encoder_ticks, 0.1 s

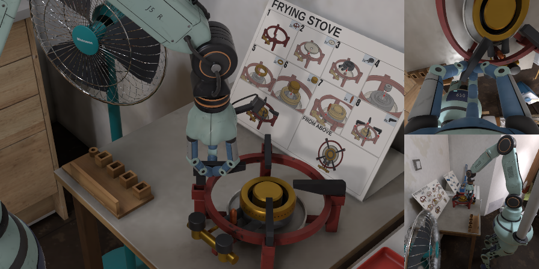R joints 14 13 117 7 43 100, 399 -91 148, 2 5 -100, -48 -87 -5, 6, tips 0 -16 146, 8 6 143, -3 6 145. Torso joints 287. Base. Camera 4 -892 909, 34 72 -61, 90 -43 -1
2212,2194,3377,2126,2539,3183,6,0,-16,146,8,6,143,-3,6,145,287,0,0,2048

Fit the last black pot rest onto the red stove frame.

2214,2194,3377,2128,2536,3185,10,1,7,133,-10,-6,129,14,-15,128,287,0,0,2048
